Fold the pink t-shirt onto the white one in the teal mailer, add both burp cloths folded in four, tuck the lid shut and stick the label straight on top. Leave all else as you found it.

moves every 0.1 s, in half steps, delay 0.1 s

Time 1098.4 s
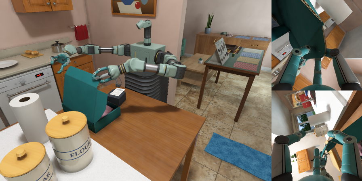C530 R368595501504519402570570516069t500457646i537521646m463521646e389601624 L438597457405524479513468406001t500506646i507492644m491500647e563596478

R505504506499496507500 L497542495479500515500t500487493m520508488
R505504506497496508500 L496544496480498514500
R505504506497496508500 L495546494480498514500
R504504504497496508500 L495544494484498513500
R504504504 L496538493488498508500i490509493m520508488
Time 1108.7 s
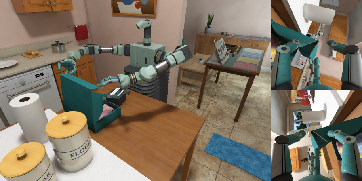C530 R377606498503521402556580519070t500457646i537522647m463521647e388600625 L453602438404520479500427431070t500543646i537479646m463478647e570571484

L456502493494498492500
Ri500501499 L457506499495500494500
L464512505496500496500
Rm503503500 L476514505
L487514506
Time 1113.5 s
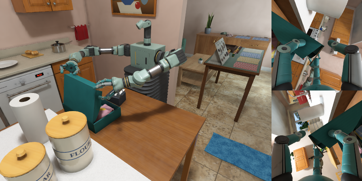C530 R383609496508521403570569521072t500457646i538523647m462521647e389603623 L444609445403520490493431428071t500543646i538478647m463478647e561575482

Ri496502499 L502502513498504501500
Ri496501499m502502500 L500500509
hold
R505498502i496500499 Li496498499m503499499
Rm504502499
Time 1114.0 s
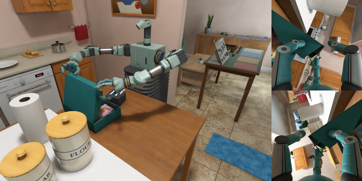C530 R384610497509520403569569521072t500457646i538524647m461522647e388604625 L445609446402520491492430429071t500543646i538477647m462478647e563576482

Ri495499499
R507500505499496503500i495499500 L500500509498502501500i495499500m503499500
R511502508500494504500i495498500 L504502513496504500500
R516506514500492509500m504502500 L508506521492508497500
R520508517499490512500 L511510526489510496500i495500500m504499500
R521512521500488513500i495498500m504502500 L514512529487512497500
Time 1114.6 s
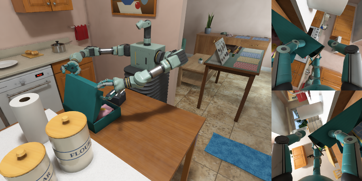C530 R385610499511521403567571523071t500457646i538523647m462521646e388605626 L445610447402520493490429430071t500543646i537477647m462479646e564576482

R522514522501488515500 L514514529486514498500
R524514521501488515500 L514516529485514496500
R523516520501488515500 L514516529485514496500i495501499
R523518520502488517500i495498499 L514518529484514495500
R522518518502488517500m503502500 L513518527484512495500m503497501
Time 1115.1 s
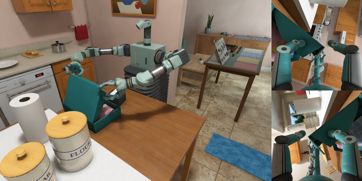C530 R389614503517523404557577528070t500457646i537522647m463521646e388608629 L448613452403523499483423438070t500543646i537477647m463480646e566576482

R522518518504488518500m503503501 L513518527485512492500i496501500
R521520519504488516500 L513520527485512492500m503496500
R520520517505488515500 L511520526485512492500i496501500m503496500
R519522515505490515500i496499500 L510522524485512492500
R517518512505490515500m502502500 L508518521486510494500i496502500
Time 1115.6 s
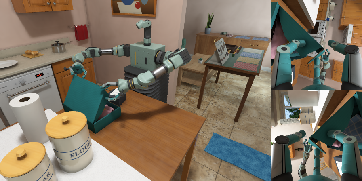C530 R393618507522528406546582535069t500457646i536521646m464522647e388609632 L452617457404528504475418448070t500543646i537478647m463479647e568575483

R514516511502492513500 L506516517488508495500
R510510506502496508500i497499500m501502500 L502510513
R506504504500498504500
L498500505497502499500
hold
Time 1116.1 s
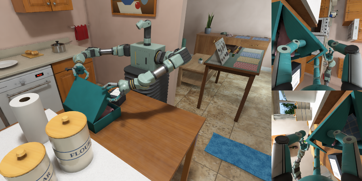C530 R395621509524532408538584539069t500457646i536521647m464522647e387609633 L453621460405531506469416455070t500543646i537478647m463478647e568574483

R502498499i498499500m501501499
Rm500501499 Lm502497499
R502500499 L498500505
R502504499502498504500 L498506505497502499500
R504512498502496508500i498500500m501500500 L499512507492502497500m503498500
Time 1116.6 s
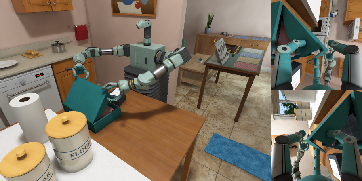C530 R395621509524532408537584539070t500457646i536521647m463522646e387609633 L453621460405532506469416456070t500543646i537478647m462478646e568574483

R503520496502494513500m501500500 L497522508488504495500
R503526496504494516500 L496526509485506492500i497501499
R503530496504494516500i498501500 L495530507483506493500m503499500
R500530496504494516500m501499500 L493530504483504493500
R498528492504494516500m501499501 L491530500484502495500m503500500
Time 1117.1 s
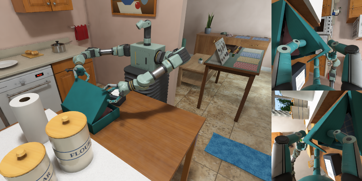C530 R396626508524536410529586542070t500457646i537521647m463522646e388610632 L453625461407536506464414463070t500543646i537479646m463477646e566574483

R494526487503494514500 L487528497486502494500
R492524484502496513500 L486526494487502496500
R489526483502496513500i498501500 L486526494488502495500i497500500
R490526485500496513500 L487526493487502497500
R491526487500496513500 L488526495487500497500
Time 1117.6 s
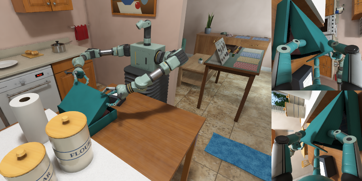C530 R394632506524540412518587545070t500457646i537522647m463522647e388612628 L450631460408540504460412472070t500543646i537479646m463478646e563576482

R494526487500496513500m502499499 L491526496486500498500m503500500
R495526489499498512500i498500500 L491524496487500497500i496499500
R496522493499498512500 L495522498487500497500
R497516495 L495516498
Ri497500500
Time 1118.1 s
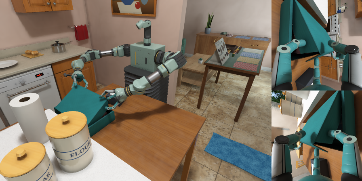C530 R392638503522543412509589545071t500457646i538522647m462521647e388614625 L449637458409542501458411480070t500543646i538479647m462478647e561579481

Rm502500500 Lm504501500
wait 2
Ri496499499m502501500
R502498499 L498498501
R500498496 L496498497i496501500
R495498489498498501500 L492498493498502501500
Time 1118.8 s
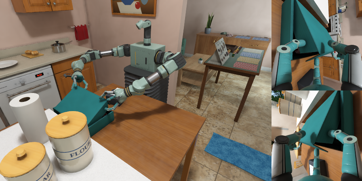C530 R391639503522543412507589545071t500457646i538522646m463521647e389615625 L448638458410543500458411482070t500543646i538478647m463478647e560580481

R489498483 L487498487
R486498480499496503500i495498500 L485500483
R483500479 L482500482498502501500i495501499
R484500477498496501500 L483500479
R484502477498496501500m502500500 L483500479498504501500
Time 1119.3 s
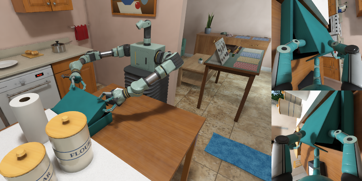C530 R388639499523543413506589545071t500457646i538522647m463521647e389616621 L445639455410543501458411483070t500543646i538478647m463479647e557581481

R485504479 L483504479
R486508480499498503500i495498500 L484510481
R489512483499500503500 L486512485498500501500
R494512487i496498500m502500500 L489512487498498501500
R497510490499502503500 L493510490i498502500
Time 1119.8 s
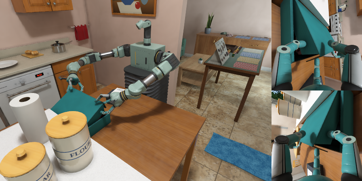C530 R385641496524543413504589545069t500457646i535521646m463522647e391618615 L442640451409542502458411485069t500543646i535478646m462479647e551582481

R499508494i499498500 L495508494498498501500i499502501m505500499
Ri500498500
R501500497 Li500502501
Ri501498500
Li501503500m506500499
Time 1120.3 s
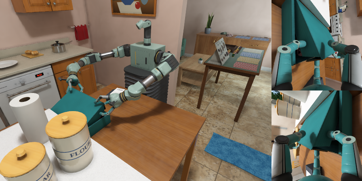C530 R385642495523543413504589545068t500457646i535521646m463522647e391619614 L442642450409543501458411485069t500543646i535478646m462479646e550584481

Ri502499500
hold
Li501502501
Lm506499500
Ri501498500
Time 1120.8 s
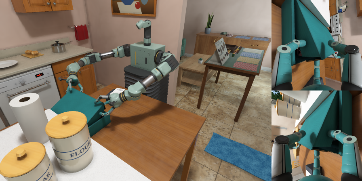C530 R385642495523543413504589545070t500457646i537522646m463522647e391619614 L441642450409542501458411485070t500543646i537479647m462479646e550584481

R502500499 L499500498497500499500
R504504498499500503500 L500502500
R504508500500500504500m501500500 L500506500495500498500m507499500
R505510502502500508500i499499501 L501510502492500497500
R505512502502500508500 L501512502490500498500i499501499
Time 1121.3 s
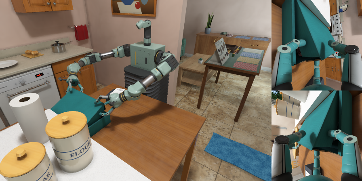C530 R385643495523543413503589545070t500457646i538521646m463522647e391619614 L441642450410543501457411486070t500543646i538479647m462478646e549584481

R505512502502500508500 L502514504490500498500
R505512502502500508500 L502514504491500496500
R506512504503500510500 L502514504491500496500
R508512503503498510500i498499500 L502512504492500493500
R508512503505498511500 L504512504492500493500i498502500m506500500
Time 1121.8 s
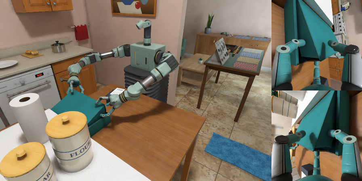C530 R385646495520546414497588547071t500457646i538522647m463522647e391618615 L442646451411546498454411491071t500543646i538478646m463478647e550584481

R508510503505500511500 L503510505491500491500
R509510504507500510500 L504510504491498491500i497502500
R507508505506500508500i497499499 L503508505492498493500i496502500
R506506504505500506500 L502506504493498495500
R505504502i495498499 L502504504496500496500i495502500
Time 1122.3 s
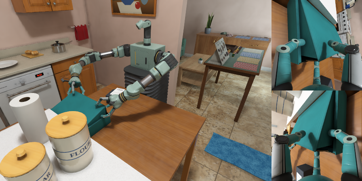C530 R386649496517551416491586550071t500457646i539522647m463522647e391616615 L442648452414551496449414495071t500543646i540478647m463478647e548582481

Rm500499500 Lm506500499
Li494502499
Ri495499500
Ri494499500 Li493502499
hold
R504496503
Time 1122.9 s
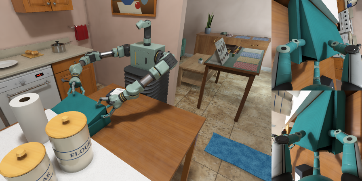C530 R386650496516552416490585551071t500457646i539522647m463521647e391616615 L442649452415552495448415497071t500543646i539479647m463478647e548581482

R503498505503498501500 Li493502499m505500499
R503498510506498504500i494498499
R501498515510498506500 L503498501i492502499
R500500518513498507500m500501500
R498500519513496507500 L504496500i493502500
R499500521514496506500 L505496502
